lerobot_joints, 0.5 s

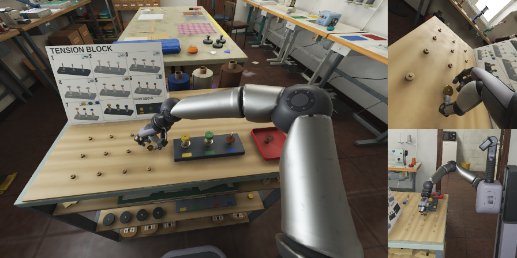R joints 121 17 56 94 -43 -32 -17, 474 110 21, -10 4 -99, 37 93 0, 21, tips 14 16 91, 14 63 91, 5 36 60, -8 34 53. Torso joints 618. Base. Head -7 47. Camera 130 -10 471, 68 -8 -73, -12 -99 0
{"j1.pos": 120.6, "j2.pos": 17.4, "j3.pos": 55.7, "j4.pos": 94.2, "j5.pos": -42.7, "j6.pos": -31.6, "j7.pos": -16.7, "grip.pos": 26, "thumb_x.pos": 13.5, "thumb_y.pos": 16.1, "thumb_z.pos": 90.6, "index_x.pos": 13.8, "index_y.pos": 62.6, "index_z.pos": 91.3, "middle_x.pos": 5.1, "middle_y.pos": 36.3, "middle_z.pos": 60.4, "ring_x.pos": -8.2, "ring_y.pos": 34.1, "ring_z.pos": 53.1, "t1.pos": 618.4, "forward.pos": 0.0, "left.pos": 0.0, "turn_left.pos": 0.0, "pan.pos": -6.8, "tilt.pos": 46.9}

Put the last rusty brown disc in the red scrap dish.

{"j1.pos": 123.8, "j2.pos": 18.2, "j3.pos": 57.9, "j4.pos": 93.1, "j5.pos": -40.4, "j6.pos": -36.1, "j7.pos": -16.6, "grip.pos": 31, "thumb_x.pos": 13.6, "thumb_y.pos": 13.3, "thumb_z.pos": 91.1, "index_x.pos": 12.8, "index_y.pos": 65.5, "index_z.pos": 91.3, "middle_x.pos": 5.1, "middle_y.pos": 36.2, "middle_z.pos": 62.0, "ring_x.pos": -8.2, "ring_y.pos": 33.6, "ring_z.pos": 55.5, "t1.pos": 618.4, "forward.pos": 0.2, "left.pos": -0.1, "turn_left.pos": 0.0, "pan.pos": -6.8, "tilt.pos": 46.9}
